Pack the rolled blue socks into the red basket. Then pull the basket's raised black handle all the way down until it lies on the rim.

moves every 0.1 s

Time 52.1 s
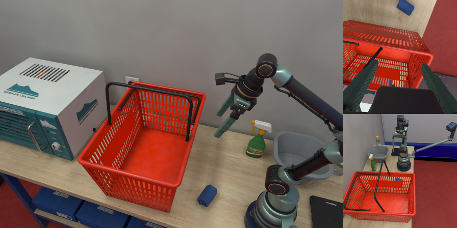C541 R536628385466593513479507402080

hold
R500506500501498500500
R500515501502495500500
R500526502504492500500
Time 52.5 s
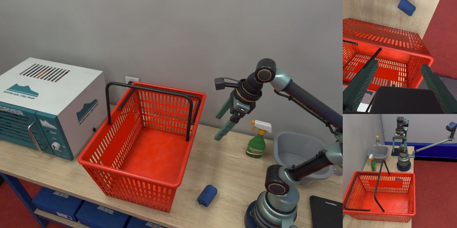C541 R536633385466593514484509402080

R499537503505488500500
R499546503506486499500
R500549502506485498500
R501550502506484497500
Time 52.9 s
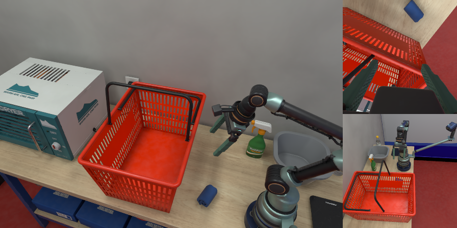C541 R535653386465592515506518402080

R501550502506484495500
R501550502505484494500
R501548502504484493500
R502547502503485492500
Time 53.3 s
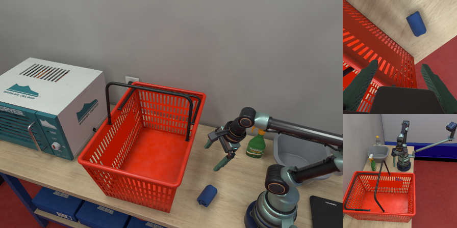C541 R535675387470594513532523408080

R503547502502485491500
R504546502501485491500
R505544501500486490500
R507542501499487490500
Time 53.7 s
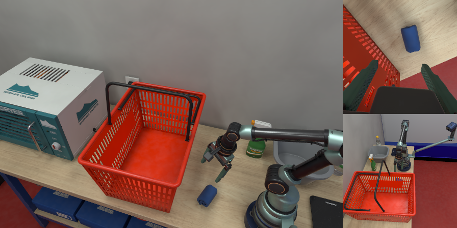C541 R537695388482598508554517418080

R507541501498487489500
R507541500497487489500
R506540499496487490500
R505536499496488491500
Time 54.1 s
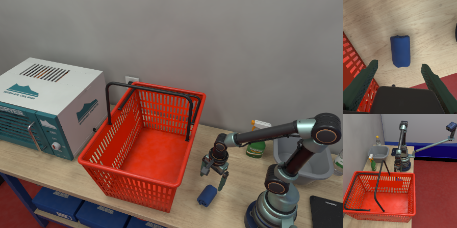C541 R540713388497600501571503430080

R505531499496490492500
R503524499497493493500
R502517499497495495500
R501509499
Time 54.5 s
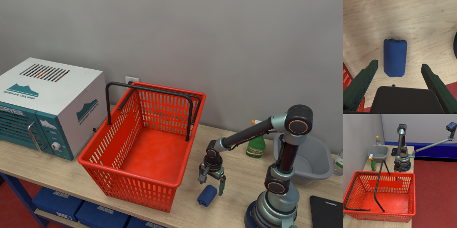C541 R541723388507600497578493437080

R500503500500499499500
R500500500
R500500500500500500500
hold
R499505500500500501500
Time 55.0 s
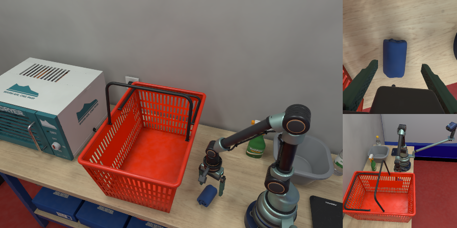C541 R541723388507600497578492438080

R498512501501500502500
R497522501502500504500
R496530502503501506500
R497531502
